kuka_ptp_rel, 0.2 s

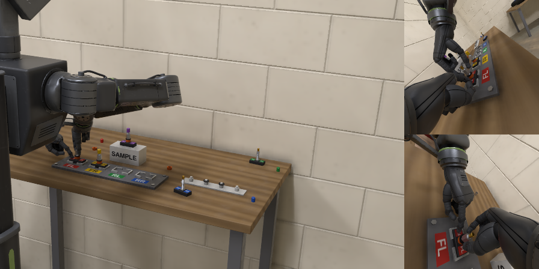R joints 85 26 -111 122 37 -57 74, 402 32 918, 0 0 -100, 74 67 0, 9, tips 10 24 105, 16 54 106, 5 38 58, -8 35 52, -18 34 47. L joints 73 62 -111 124 46 -16 18, 389 106 877, 9 -21 -97, -42 88 -23, 0, tips 28 -66 79, 24 -92 102, 4 -34 54, -8 -32 50, -18 -32 46. Torso joints 761. Base. Camera -1047 -973 1567, 89 33 -31, 37 -93 5

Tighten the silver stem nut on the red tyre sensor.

R: GRIP(1.5)
R: SET_thumb({thumb_x -3.8, thumb_y 4.8, thumb_z -0.9})
R: SET_index({index_x 3.4, index_y -4.1, index_z -0.8})
